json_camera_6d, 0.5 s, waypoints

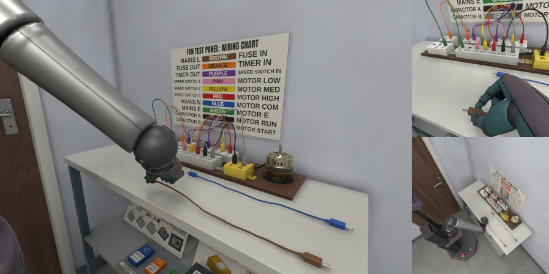R -147 113 571, -54 64 55, 55 -22 80, 1, tips 15 35 124, 16 58 126, 7 44 64, -10 42 57, -22 41 51. Base. Camera 302, 0 -97 -25
{"arm": {"position": [-0.147, 0.113, 0.571], "rotation": [-0.630, -0.741, 0.233, 0.554, -0.218, 0.803], "gripper": 0.001, "thumb": [0.015, 0.035, 0.124], "index": [0.016, 0.058, 0.126], "middle": [0.007, 0.044, 0.064], "ring": [-0.010, 0.042, 0.057], "little": [-0.022, 0.041, 0.051]}, "base": [0.000, 0.000, 0.000]}

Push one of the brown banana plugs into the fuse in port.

{"arm": {"position": [-0.211, 0.048, 0.692], "rotation": [-0.810, -0.417, 0.412, 0.534, -0.237, 0.811], "gripper": 0.000, "thumb": [0.016, 0.048, 0.120], "index": [0.018, 0.045, 0.121], "middle": [0.007, 0.045, 0.062], "ring": [-0.010, 0.042, 0.056], "little": [-0.021, 0.041, 0.051]}, "base": [0.000, 0.000, 0.000]}
